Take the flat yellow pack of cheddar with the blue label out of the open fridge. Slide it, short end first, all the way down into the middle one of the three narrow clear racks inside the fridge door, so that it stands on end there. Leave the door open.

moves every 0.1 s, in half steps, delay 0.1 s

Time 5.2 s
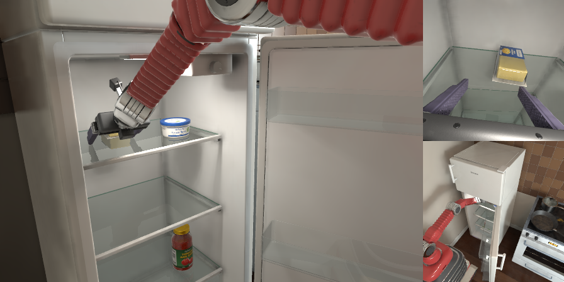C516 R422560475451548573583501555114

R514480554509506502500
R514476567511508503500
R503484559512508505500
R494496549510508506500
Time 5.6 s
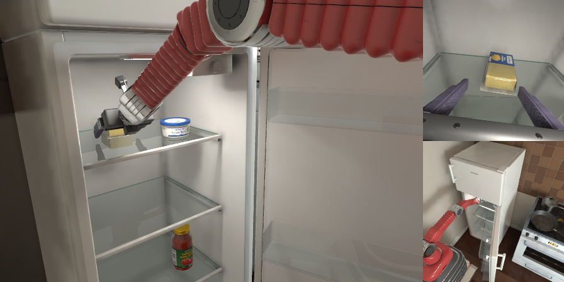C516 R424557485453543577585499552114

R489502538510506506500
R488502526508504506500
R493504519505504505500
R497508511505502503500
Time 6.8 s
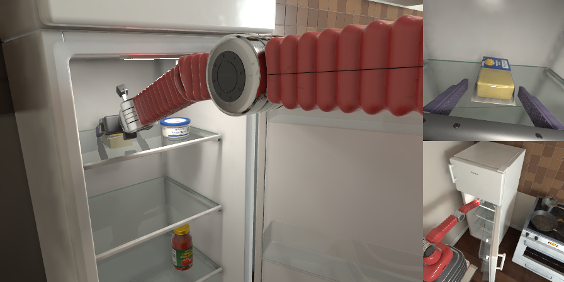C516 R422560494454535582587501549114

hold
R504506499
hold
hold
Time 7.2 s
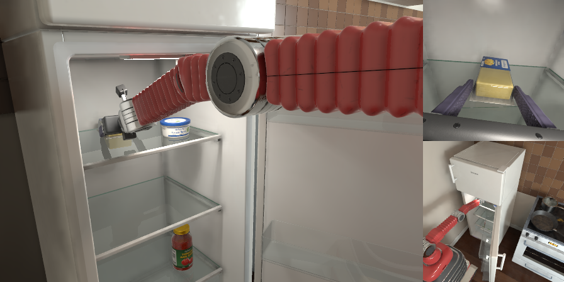C516 R421560494454535582587501548092

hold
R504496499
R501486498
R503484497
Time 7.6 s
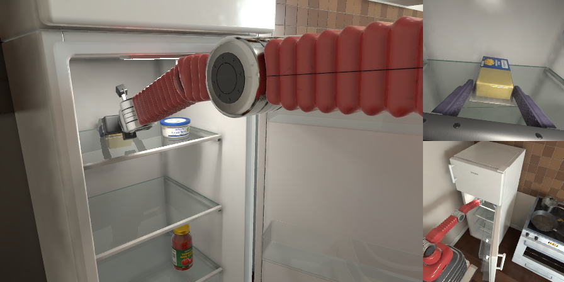C516 R422560494455535582588501548092

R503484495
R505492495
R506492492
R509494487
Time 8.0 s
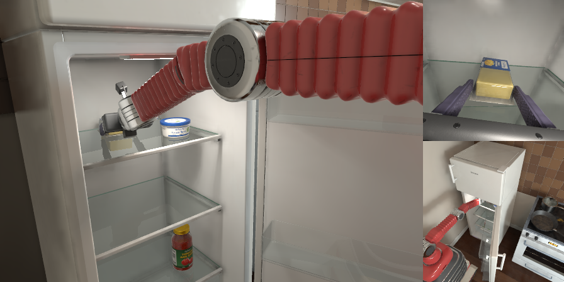C516 R422558493455536582588500548092

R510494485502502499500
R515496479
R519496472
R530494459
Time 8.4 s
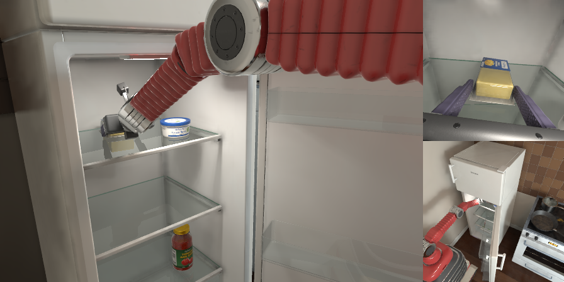C516 R425558489456536582588500547092

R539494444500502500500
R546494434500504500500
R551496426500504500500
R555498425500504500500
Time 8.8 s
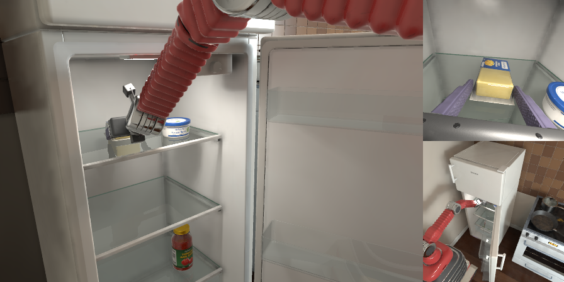C516 R433558477457536583589499546092

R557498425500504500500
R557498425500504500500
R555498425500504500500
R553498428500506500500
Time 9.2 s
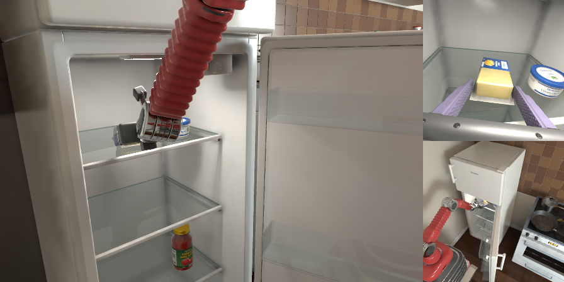C516 R445558461459535584590500544092

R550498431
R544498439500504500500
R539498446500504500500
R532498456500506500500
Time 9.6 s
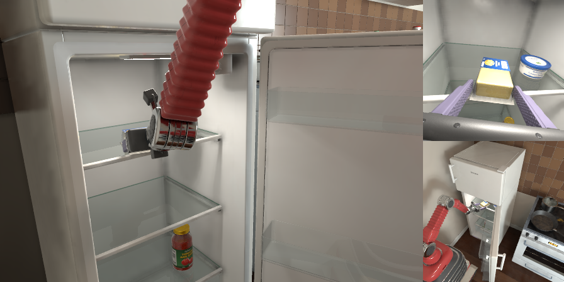C516 R454558447462536585591500541092

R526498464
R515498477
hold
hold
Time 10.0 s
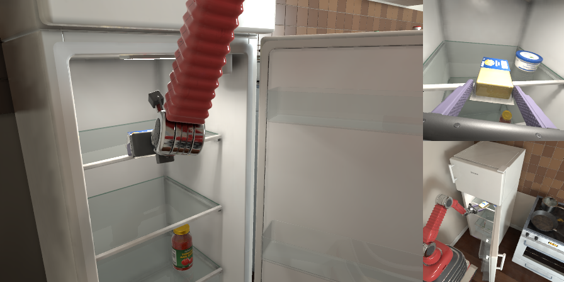C516 R459559440463536586592500539092

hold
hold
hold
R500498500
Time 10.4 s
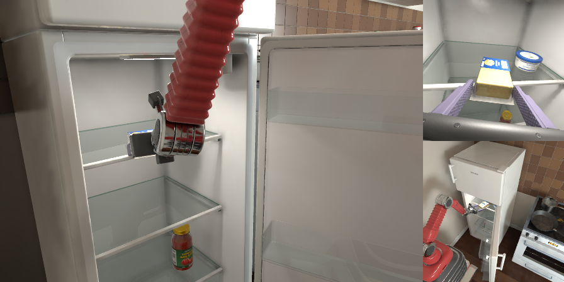C516 R459559440463536586592500539091

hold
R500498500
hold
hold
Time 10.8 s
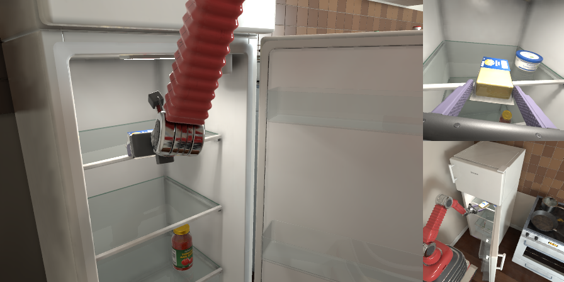C516 R459559440463536586592500539091

R502498499500500500515
hold
hold
hold
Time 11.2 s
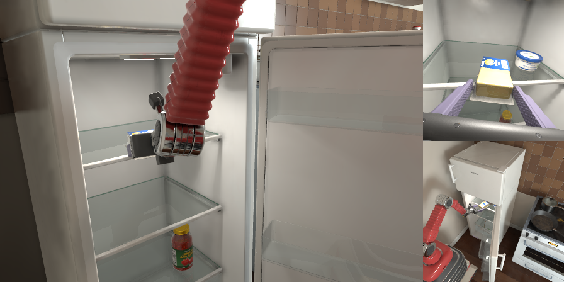C516 R459559440463536586592500539092

hold
R500498500
R500500500
R497508505490496494500
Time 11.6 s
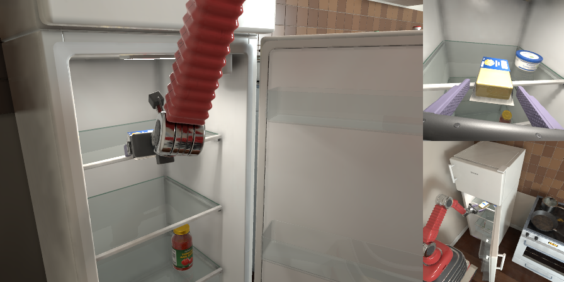C516 R459559441463536586592500539106

R494516510479492491500
R495520512474490488500
R496524507476490488500
R499516502485494492500
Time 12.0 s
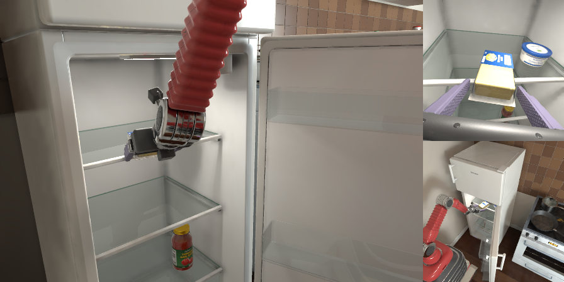C516 R458563442462548579590500543106

R500510500493498496500
hold
hold
R501508496
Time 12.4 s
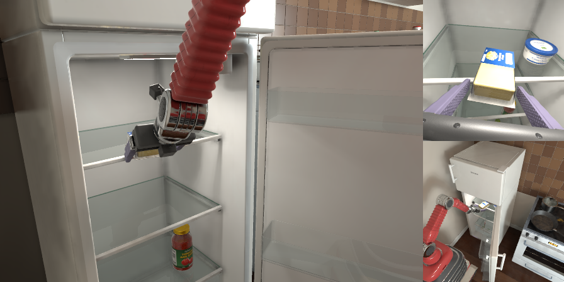C516 R458563443460554575589501546106

R504508491
hold
hold
hold
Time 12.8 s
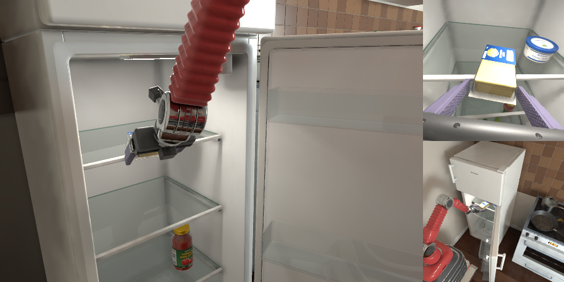C516 R458565441461554575589500546106

hold
hold
R502494499
hold
